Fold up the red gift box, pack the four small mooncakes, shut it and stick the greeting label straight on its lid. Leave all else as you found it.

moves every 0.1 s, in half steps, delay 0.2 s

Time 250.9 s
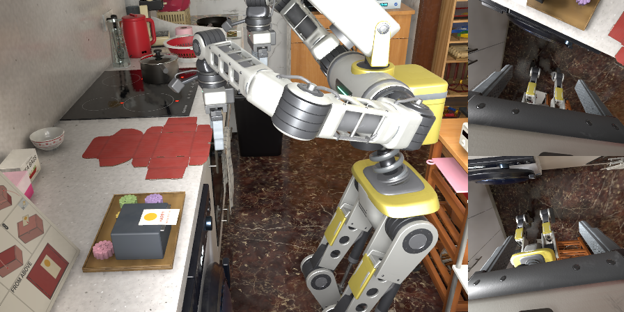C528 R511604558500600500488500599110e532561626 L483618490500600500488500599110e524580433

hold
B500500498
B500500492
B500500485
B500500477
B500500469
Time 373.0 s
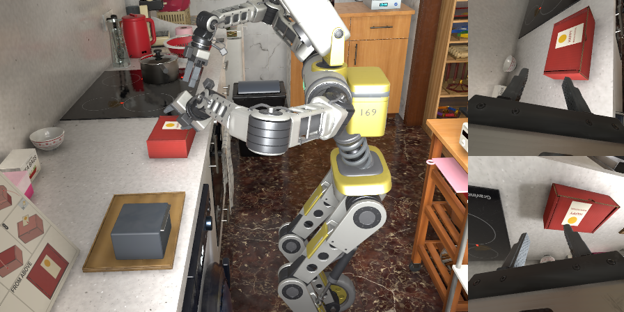C528 R452631627463591485538500407060e528582681 L447634559444548568564577499060e512601459

L500502500500500498500
hold
hold
hold
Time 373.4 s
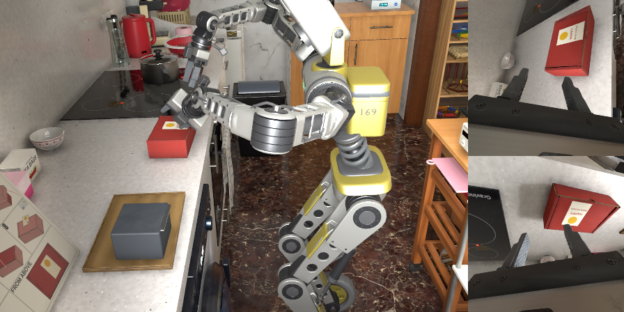C528 R452631627463591485537500407060e528582681 L446632557446550568567574498060e514600458

hold
hold
hold
hold
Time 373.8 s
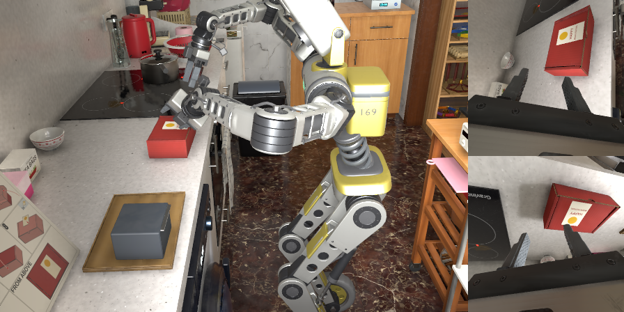C528 R452631627463591485537500407060e528582681 L446632557446550568567574498060e514600458

hold
hold
hold
hold
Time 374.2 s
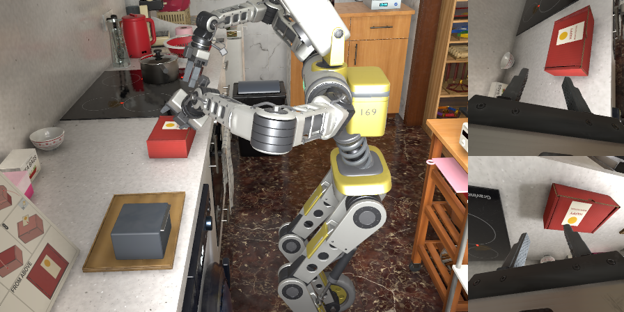C528 R452631627463591485537500407060e528582681 L446632557446550568567574498060e514600458

done
